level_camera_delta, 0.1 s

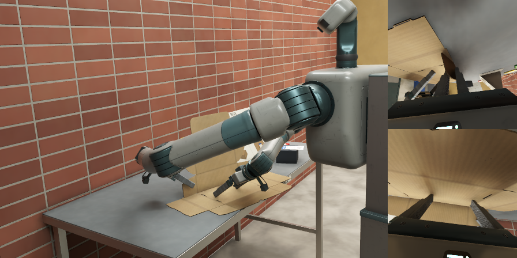R 107 605 1615, -51 61 60, -76 0 -65, 120. L -53 566 1613, 65 64 42, -50 -6 87, 18. Base. Camera 624, -1 20 98, 100 6 0

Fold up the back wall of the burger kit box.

R503514501497500497500 L513503490519505518498 B500500500
